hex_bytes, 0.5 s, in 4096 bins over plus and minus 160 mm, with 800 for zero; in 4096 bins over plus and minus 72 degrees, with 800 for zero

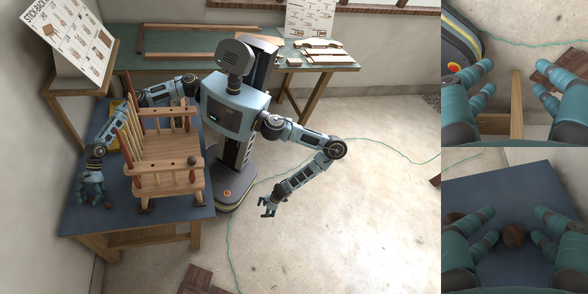R -496 945 430, -7 64 -76, -100 1 9, 44, tips 19 -30 131, 19 30 131, -19 30 131, -19 -30 131. L 344 1151 504, -20 98 -4, 18 0 -98, 50, tips 19 33 131, 19 -33 131, -19 -33 131, -19 33 131. Base. Camera 1595, 7 77 63, 100 -9 0

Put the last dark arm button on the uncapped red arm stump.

800800800800800800C628008638018007908018007A98018008578018008008008008008008EA800800800800800800800800800800800800800800800
